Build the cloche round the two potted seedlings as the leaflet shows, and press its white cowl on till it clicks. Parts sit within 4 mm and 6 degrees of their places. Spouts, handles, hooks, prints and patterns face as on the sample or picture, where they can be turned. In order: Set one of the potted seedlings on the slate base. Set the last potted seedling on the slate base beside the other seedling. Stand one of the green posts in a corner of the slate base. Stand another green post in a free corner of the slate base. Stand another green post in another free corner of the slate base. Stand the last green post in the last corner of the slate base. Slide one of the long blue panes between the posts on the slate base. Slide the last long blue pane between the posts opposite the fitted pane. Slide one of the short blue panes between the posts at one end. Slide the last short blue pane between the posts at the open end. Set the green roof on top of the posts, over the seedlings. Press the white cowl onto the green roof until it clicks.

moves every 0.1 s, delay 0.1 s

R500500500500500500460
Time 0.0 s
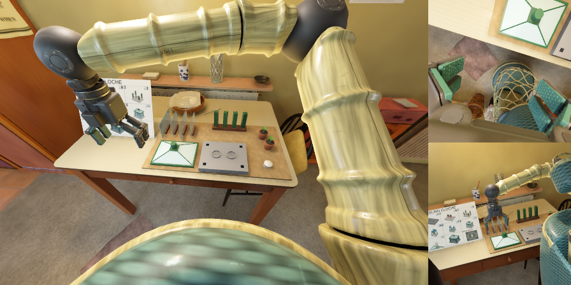C546 R427575327500600499600500490112e545511344

R504501501500500500460
R510502504500501500460
R522504508500502500473
R535507512500502500500
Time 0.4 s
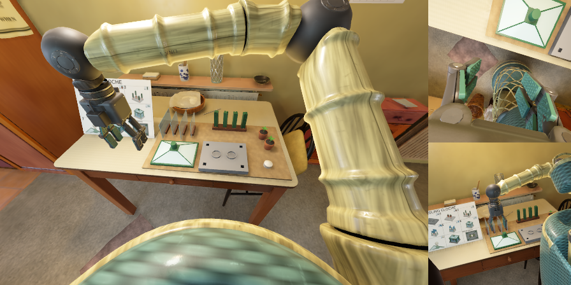C546 R431576328500600499599500489069e548511344

R544509515500503500500
R549509517500503500500
R550510517500503500500
R550510517500503499500
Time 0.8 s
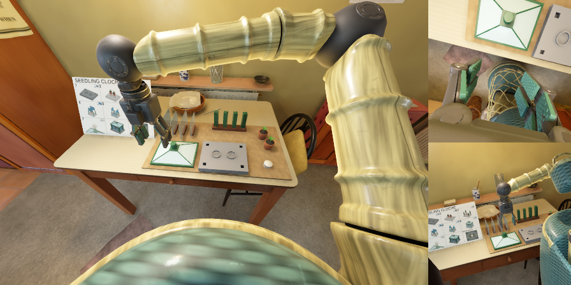C546 R450580335499600500599500485070e566514344

R550510518500503499500
R549510518500503499500
R550511518500504499500
R550510518500504500500
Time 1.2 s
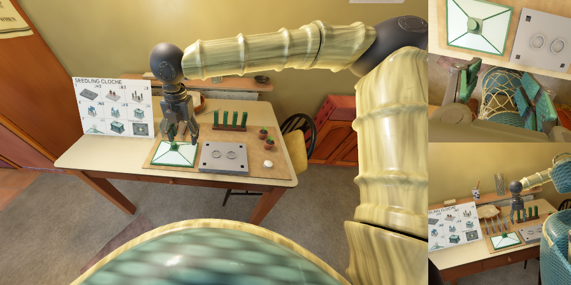C546 R472585342500600500598500480069e588519341

R550510517500503500500
R551510517500503499500
R550510518500503499500e544516482
R549510518500503499500e543517481
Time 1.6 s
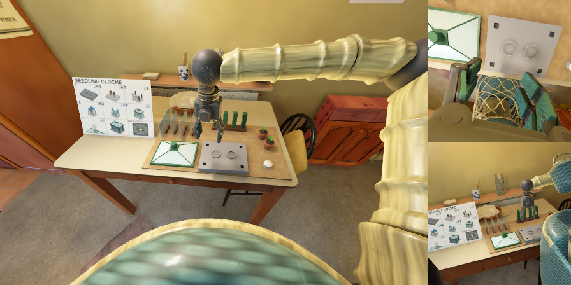C546 R494590350500600499597500475070e610525334

R550511518500504499500e542515478
R550510517500504499500e539515477
R550510517500503499500
R549510518501503500500
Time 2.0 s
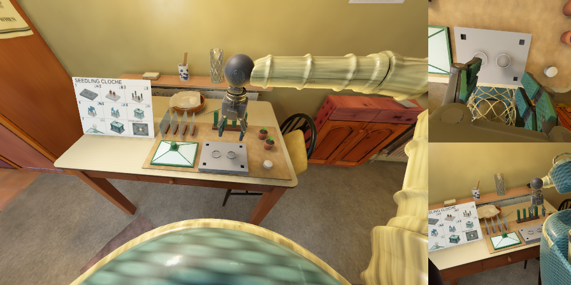C546 R516594357500600499596500470070e628532325

R550510518501503500500
R550510517500503499500
R550511518500504499500e528516475
R549510518500504499500e527517475
